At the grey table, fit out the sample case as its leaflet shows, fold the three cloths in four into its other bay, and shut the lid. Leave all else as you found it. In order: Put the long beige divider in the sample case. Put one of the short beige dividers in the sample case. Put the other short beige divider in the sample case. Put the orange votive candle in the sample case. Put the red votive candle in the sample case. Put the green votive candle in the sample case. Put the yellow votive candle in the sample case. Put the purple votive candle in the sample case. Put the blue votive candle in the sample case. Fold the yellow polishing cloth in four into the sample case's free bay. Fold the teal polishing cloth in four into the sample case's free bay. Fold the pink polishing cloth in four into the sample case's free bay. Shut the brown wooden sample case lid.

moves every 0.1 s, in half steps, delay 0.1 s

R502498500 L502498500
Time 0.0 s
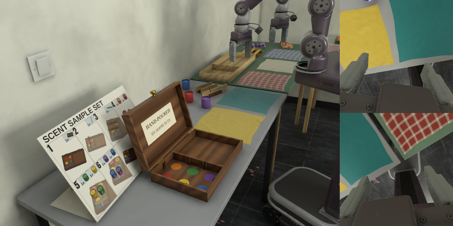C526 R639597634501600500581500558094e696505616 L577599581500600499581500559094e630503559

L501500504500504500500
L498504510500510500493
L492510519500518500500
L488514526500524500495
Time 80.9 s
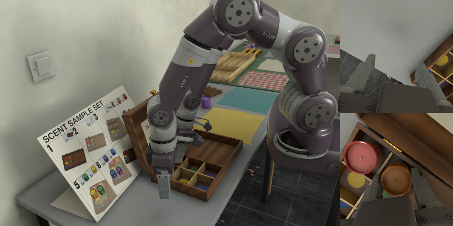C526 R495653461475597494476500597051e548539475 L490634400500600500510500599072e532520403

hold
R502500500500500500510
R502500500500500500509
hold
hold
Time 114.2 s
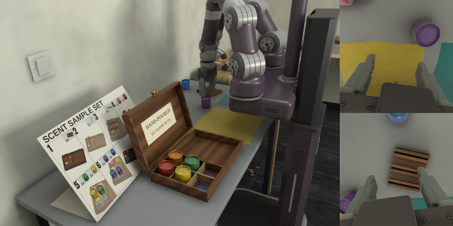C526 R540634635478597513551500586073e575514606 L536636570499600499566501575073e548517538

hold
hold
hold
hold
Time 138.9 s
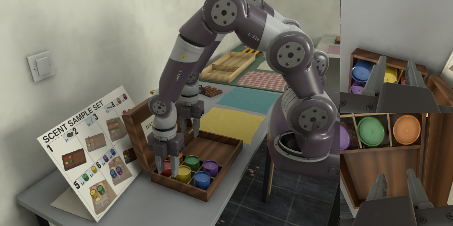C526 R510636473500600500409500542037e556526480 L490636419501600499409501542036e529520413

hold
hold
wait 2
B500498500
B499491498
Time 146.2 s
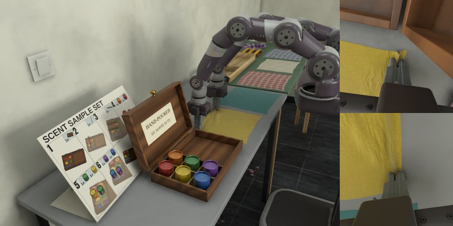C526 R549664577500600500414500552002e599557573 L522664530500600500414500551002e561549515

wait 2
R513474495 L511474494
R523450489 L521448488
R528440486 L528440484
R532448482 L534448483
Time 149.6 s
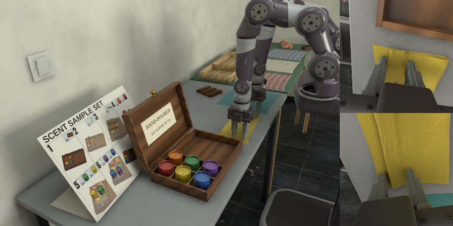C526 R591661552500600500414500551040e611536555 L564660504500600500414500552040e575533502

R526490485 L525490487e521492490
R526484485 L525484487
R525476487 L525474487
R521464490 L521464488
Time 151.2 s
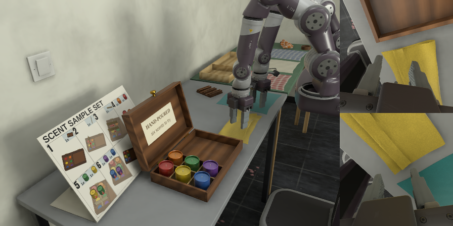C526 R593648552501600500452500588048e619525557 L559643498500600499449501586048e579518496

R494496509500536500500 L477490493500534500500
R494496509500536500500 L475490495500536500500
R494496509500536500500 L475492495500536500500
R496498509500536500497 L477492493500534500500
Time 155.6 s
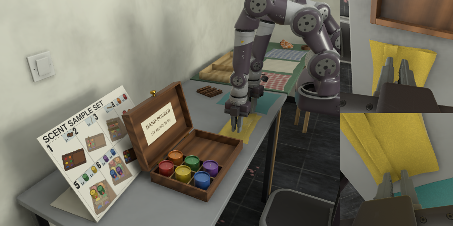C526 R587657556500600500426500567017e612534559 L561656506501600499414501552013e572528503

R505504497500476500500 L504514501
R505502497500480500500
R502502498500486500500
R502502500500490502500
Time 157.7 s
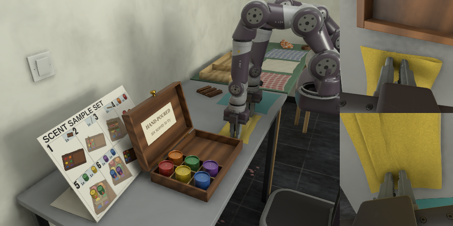C526 R586664556501600500414501551013e608540558 L559663507500600499414501551013e570537504

hold
hold
R502504502497500495500 L500502500497500495500
R502504502494500490507 L502502500494500490506
R504504499 L504502501
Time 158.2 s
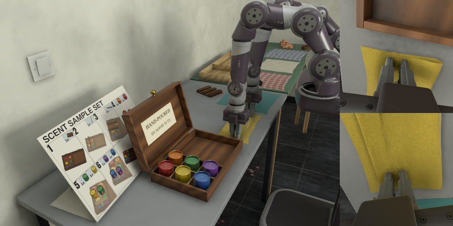C526 R586664556504600498414505551018e608540559 L559663507503600497414504551017e570537505

R507504497498500500507 L506502499500500500508
R509504496502500502500 L509504496
R509504496502500502506 L509504496502500502506
R511504496 L511502494
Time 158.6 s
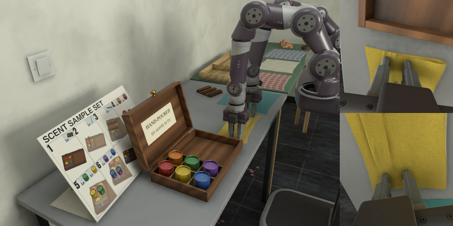C526 R587664555503600498414504551031e608540559 L560663506503600497414504551030e570537505

R511504496500500500506 L509502496500500500506
R511504496500500500500 L509502496
R509504496 L509502496500500500500
R509504498
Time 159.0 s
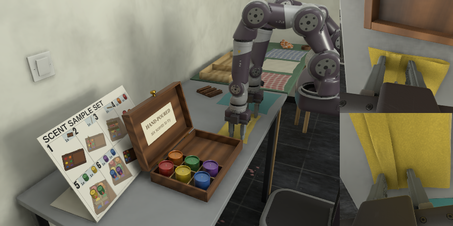C526 R588664554502600499414502551037e608539558 L561663506502600498414503551037e571537504

hold
hold
hold
R506494499 L504494499
R502486502498500500507 L500484502500500498507
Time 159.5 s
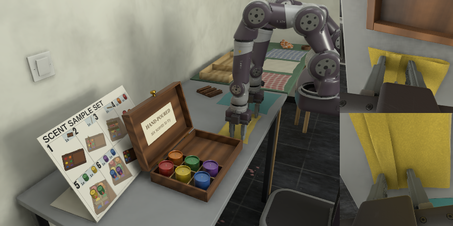C526 R588664554502600499414502551037e609539558 L561663505502600498414502551037e572537504

R479482514500500502500e505492505 L478482516502500500500e479484512
R462486526502500502500e502498511 L459486528502500502500e476492517
R469496522e491506514 L469496522e489498512
R488504510e494504507 L488504510e492508507
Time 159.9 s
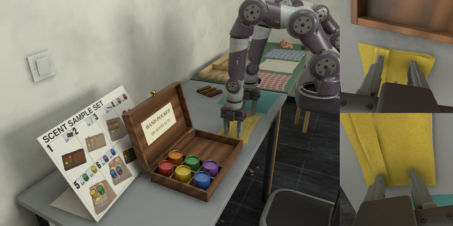C526 R583661558502600499414502551044e609539561 L555661509501600499414502551044e568534506

R502510500e492510500 L502510500e497506503
R502512498e496506499 L504512499e491512502
R502510500e494512499 L502510500
R502510502e496510501 L502508500
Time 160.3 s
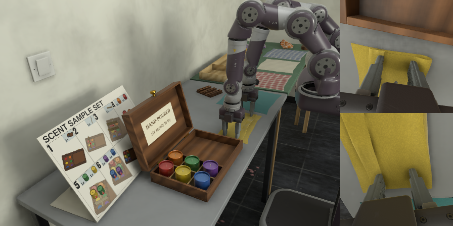C526 R582663558501600499414502551044e608541561 L555663509501600499414502551044e567537506

R502508502e496508501 L502506500
R504508501500500500505e496508499 L502508500500500500505
R504508499e498508500 L504508499
R507508497500500500506e498506498 L507508497500500500510
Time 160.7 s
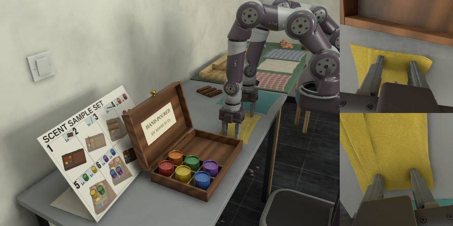C526 R582664558501600499414501551048e607541561 L555663509501600499414502551048e566537506

R509508498e498506498 L507508497
R509508498500500500506e498502498 L509508496500500500506
R511508496e498504498 L511508494
R511508494500500500507e497504497 L513508495500500500507
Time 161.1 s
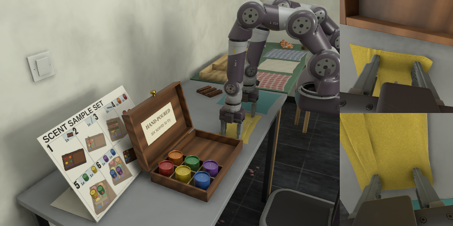C526 R583664557501600500414501551057e607541560 L556663509500600499414501551057e567537506

R511508494 L513508495
R511508496
L509508496
hold
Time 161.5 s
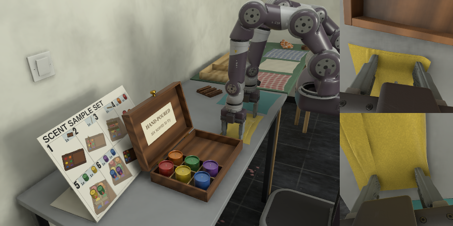C526 R584664557501600500414501551063e607540560 L557663508500600499414501551062e569537506

hold
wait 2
R506508499500500500506 L507508497500500498507
R509508498
R511508496500500500508 L507508497500500500506
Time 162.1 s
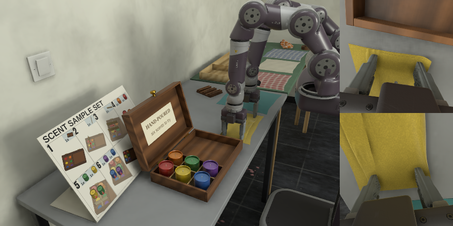C526 R584664557501600500414501551066e607540559 L557663508501600499414502551068e568537506

R511508496 L507508495
R509508498500500500506 L507508495500500500506
R509508498 L509508496
R511508496498500500507 L509508496500500498506
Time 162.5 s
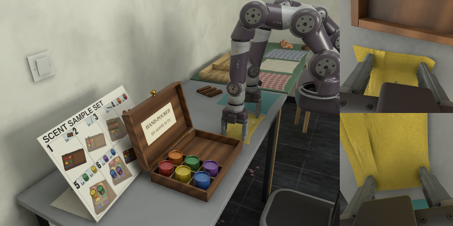C526 R585664556501600500414501551078e608540559 L558663507500600499414501551078e570537505

R511508496 L509508496
R511508496500500500506 L509506496500500498505
R511508496 L511506494
R511508496 L510506494
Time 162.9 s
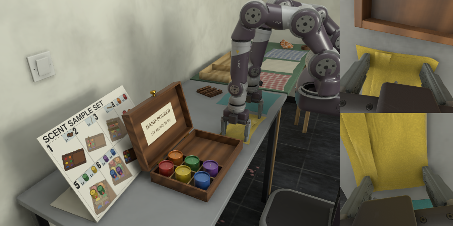C526 R586664555501600499414501551088e608540558 L559663507500600500414500551089e569537505

L509506496
hold
hold
R506502499 L506500499
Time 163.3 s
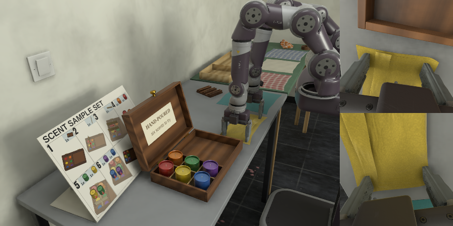C526 R587664555501600500414501551088e608540558 L560663506500600500414500552089e569537504

R506494499 L507492497
R506490501 L504488499498500500497
R508486500500500502490 L507486497498500500488
R525488487500500502488 L518488494500500500500
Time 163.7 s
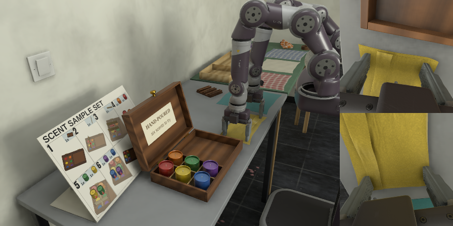C526 R587662555501600500414501551089e609538558 L560662506501600499414501551078e571535504

R542494474500500500484 L528494486502500500488
R549502470 L533502480
R549506472500500502500 L531506480500500502500
R535510481 L523508489
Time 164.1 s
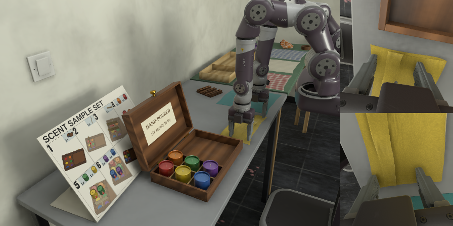C526 R594662551501600500414501551066e611536554 L564661504501600500414501552065e573534502

R518510492 L513508495
hold
hold
L502500500
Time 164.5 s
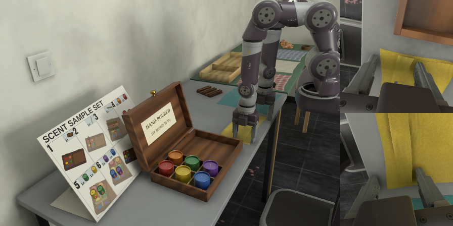C526 R599663548500600500414500551066e612537552 L567663502500600499414500552065e578536500

hold
hold
hold
hold
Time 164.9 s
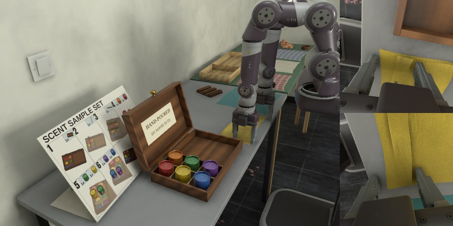C526 R598663548500600499414500551066e612537552 L567663502500600499414500552065e578536500

R502500500
hold
R502500500
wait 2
R507500495 L509498498
R514500493 L514498493
R516500491 L516498493
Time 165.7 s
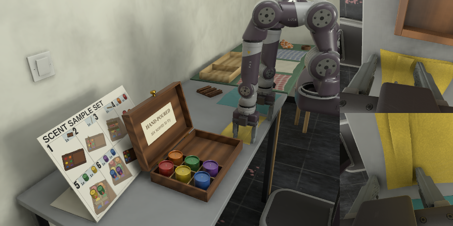C526 R599664547500600500414500551066e612537551 L568663501500600499414500552065e579536499

R514498493 L511496494
R511494496 L509492496
R509490498500500500494 L509490496500500500494
R507486497 L509488498
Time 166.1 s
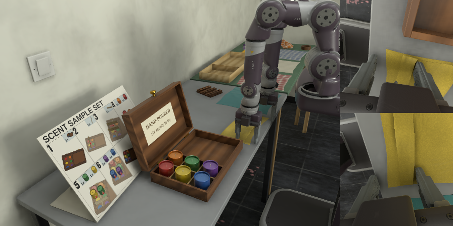C526 R601663546500600500414500551066e613537550 L570662500500600499414500552065e581536498

R507486495500500500493 L509486498500500500493
R509490496 L509488496
R509494496 L509492496
hold
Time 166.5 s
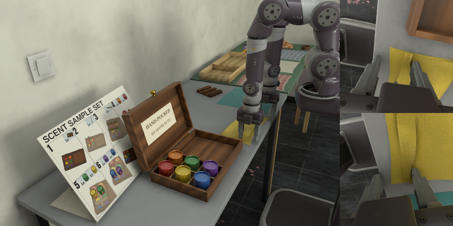C526 R603661545500600500414500551053e615534549 L572660499500600500414500552053e582533497

hold
R502498500
hold
R504498501500500500492 L504498501500500500492
R506500499 L507500497
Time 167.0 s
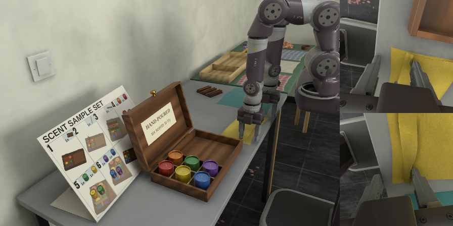C526 R603661545500600500414500551051e615534549 L572660499500600500414500552052e582533497

R509502498500500500492 L509502496500500500492
R511504496 L509504496
R511506496500500500493 L509506496500500500493
R509506496 L509506496
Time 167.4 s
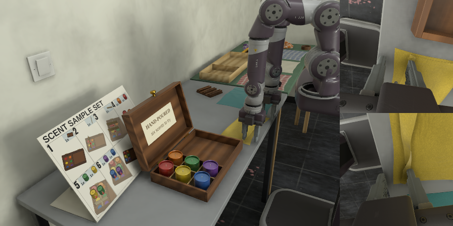C526 R604661545500600500414500551030e615534548 L573661498500600500414500552030e583534497

R507506495500500500495 L509504496500500500495
R509504496 L509504496
R509504496 L509504498
L506500499
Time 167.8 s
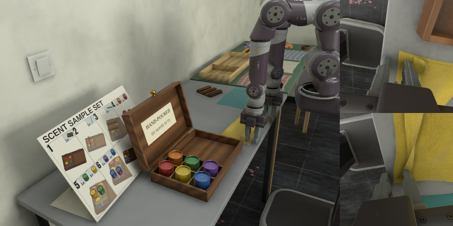C526 R606663544501600500414500551025e615536547 L575662497500600500414500552025e584536496

hold
hold
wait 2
L498480500
L491460496
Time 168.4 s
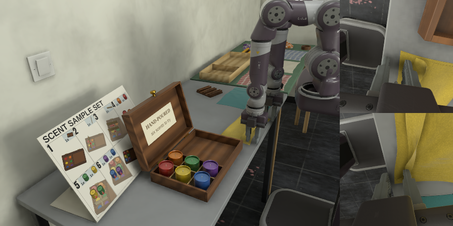C526 R606663543500600500414500551025e615536547 L575662497500600500414500552025e584536496

L481442492500504502500
R502498500500500500505 L474434486500512500500
R497494493 L472450478498524500500
R493490486 L472476469498534500500
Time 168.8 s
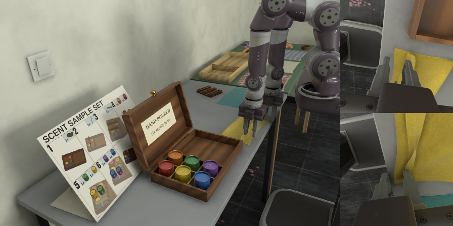C526 R606663543500600500414500551028e615536547 L571651495499600500416500555025e582525494

R488492479 L471488465500538500500
R487496477 L471490465500538500500
R483500476 L468490467498538500500
R485500476 L470490469498536500500
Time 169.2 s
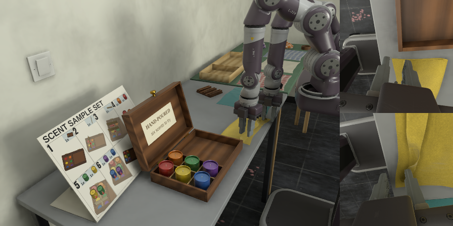C526 R603662539501600500414501551030e615536543 L564648488500600500436500577025e573521487

R486498479 L473490472498532500500
R490498479 L477492475500530502500
R488498479 L477490475500530500500
R486500479 L473490472500532500500
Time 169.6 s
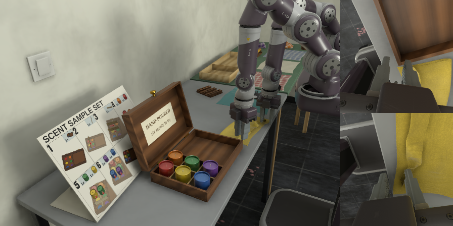C526 R600662535501600500414500551030e615536541 L559647482500600499453501588025e571521484

R485498476 L470490469502536500500
R485498474 L470490467502538500500
R485498474 L472490467500538500500
R485500476 L472490469498538502500
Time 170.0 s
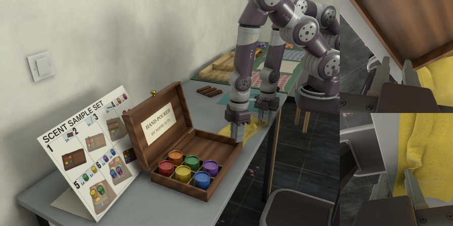C526 R597662530501600500414500551030e616537539 L553646476500600500476500597025e571520479

R485498476 L474492470498536502500
R485498476 L477492473500534500500
R485498476 L479492475500530500500
R485498474 L482492480500524502500
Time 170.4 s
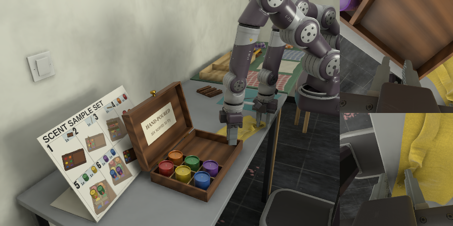C526 R593662524501600500414500551030e615539536 L547644469500600500502500600025e571521475

R485498474 L487494483498518502500
R486498479 L492496488498514500500
R489498483 L495496493500510500500
hold
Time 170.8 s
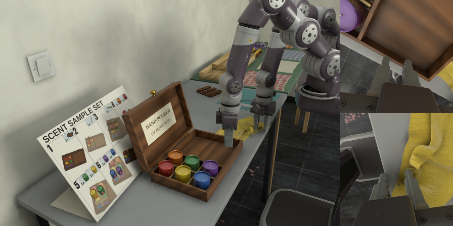C526 R589662519501600500414500551030e615541533 L544643465500600500518500598025e571522473

hold
hold
L502498500
hold
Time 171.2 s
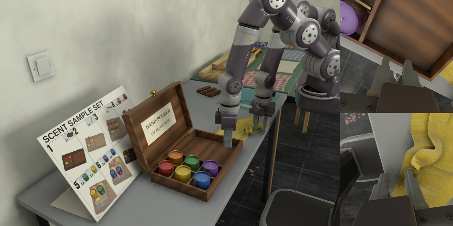C526 R589662518501600500414500551030e615541533 L543643465499600500519500598025e571522473

R507498508
R515496517
R520496529
R525496534
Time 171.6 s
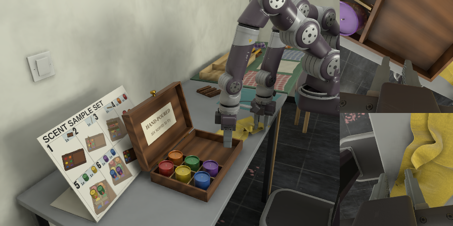C526 R591662521501600500414501551030e616540535 L543643465499600500519500598025e571522473

R525494536
R527494537
R525494536
R525494534
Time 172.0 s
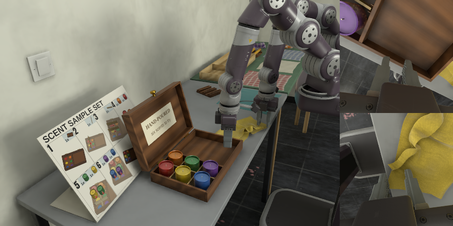C526 R595661528500600500414500551030e616537538 L543643465499600500519500598025e571522473

R522496529
R517496524
R512498513
R507498506
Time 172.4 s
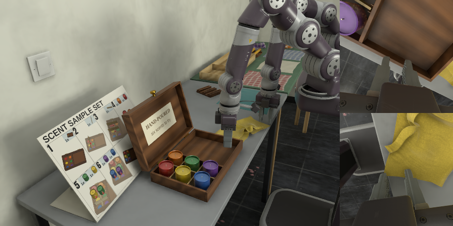C526 R599660534500600500414500551030e616535541 L543643465499600500519500598025e571522473

hold
hold
L504498511500494500500
L504500521500486500503
L503500533500478500500
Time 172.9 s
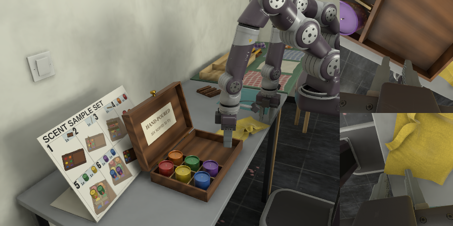C526 R599660534501600500414500551030e617535541 L544643466500600500517500598025e571522473

L501502541500472500500
L502502547500466500500
L503502552500464500500
L503502554500464500500
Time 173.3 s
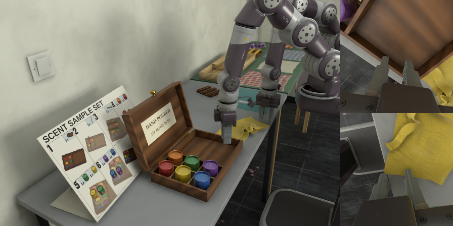C526 R599660534501600500414500551030e616535541 L543644474500600500498500600028e570522478

L505502554502464500503
L505502554502462500500
L503502554502462500500
L503502554500464500500
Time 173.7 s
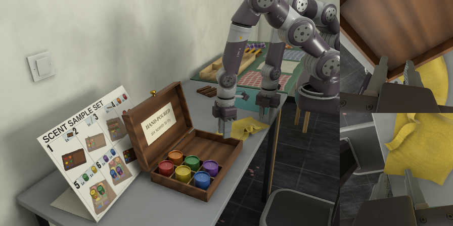C526 R599660534501600500414500551030e617535541 L544645486500600499468501595031e569522488

R500498502500502500500 L503502554500464500503
R488496510500512500500 L503502554502464502500
R476494517500522502503 L503502554502462502500
R468492524500528502500 L503502554502462500500
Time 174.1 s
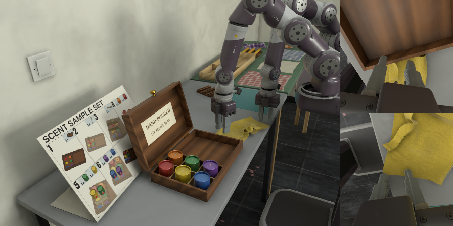C526 R597660535501600500417500556030e616535543 L544646497500600499444501583034e569523496

R466490525500532500505 L503504554502464500500
R463490527500534500500 L503510552502466500500
R463490527500532500500 L502520547500468500503
R464494525500532500500 L499540533500478500500
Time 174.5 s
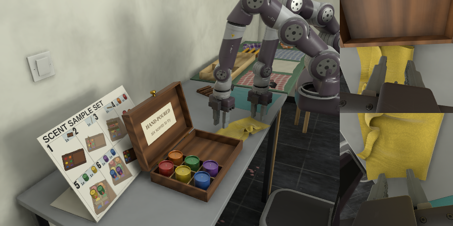C526 R589658540500600500432500574035e613535548 L543648508500600499425500566034e568526504

R466502523500530500500 L496558518502490500500
R478520516500520500500 L497560505
R488532508502510502500 L500548502
R497530503502504502500 L502534500
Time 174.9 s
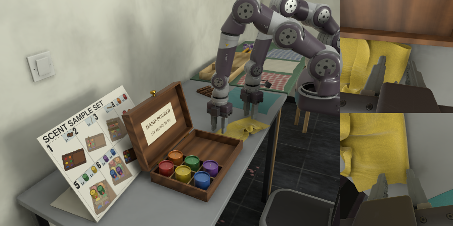C526 R583659544501600499446501584035e611538551 L543658512500600499420501560037e563534507

R502522500 L504522501
hold
R504506501 L502502500500500500497
hold
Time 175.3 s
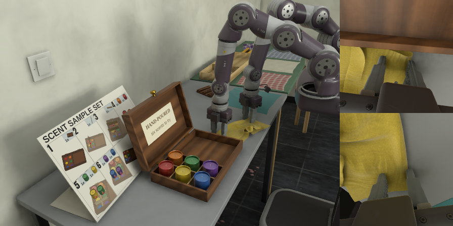C526 R583664544500600500447500585035e609541551 L543663512500600500420500560037e560538507

hold
hold
hold
R504506501500500500492 L502502500500500502493
